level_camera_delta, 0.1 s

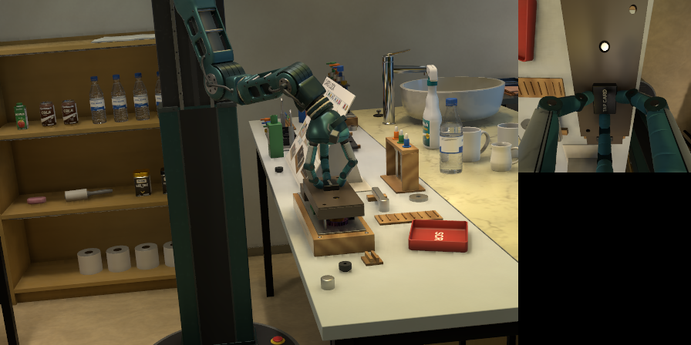R 131 434 1499, 0 100 -1, -90 0 43, 34, tips 0 -26 151, 23 13 152, -20 11 152. Base. Camera 1373, -2 26 97, 100 7 0

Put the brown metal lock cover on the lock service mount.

R500505500500500500485t501521491i478476483m513496495 B500500500
